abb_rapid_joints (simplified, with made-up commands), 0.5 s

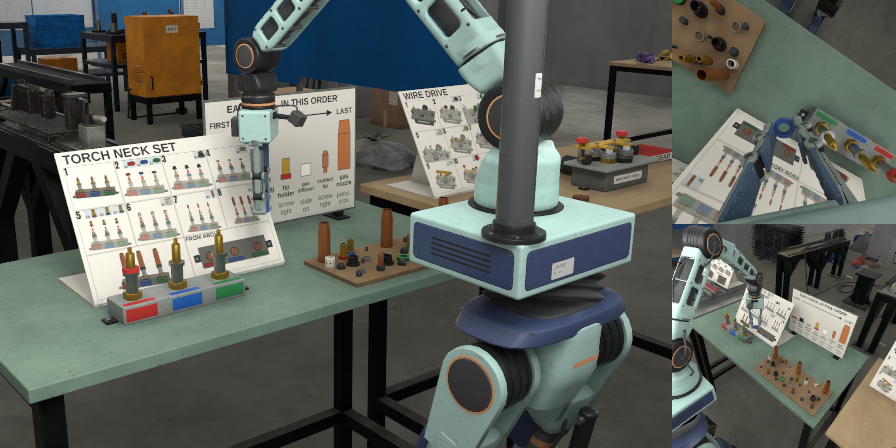R joints -20 36 -5 96 3 49 -31, 531 151 169, 0 -1 -100, -71 70 0, 28. Torso joints 431. Base. Camera -822 1045 586, 75 -60 -28, -62 -78 0
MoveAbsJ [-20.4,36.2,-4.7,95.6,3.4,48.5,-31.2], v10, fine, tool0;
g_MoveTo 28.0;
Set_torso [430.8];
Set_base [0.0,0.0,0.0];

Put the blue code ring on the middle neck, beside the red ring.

MoveAbsJ [-32.5,43.2,-3.2,81.2,2.7,55.8,-16.8], v300, fine, tool0;
g_MoveTo 18.3;
Set_base [-0.2,-0.2,0.0];
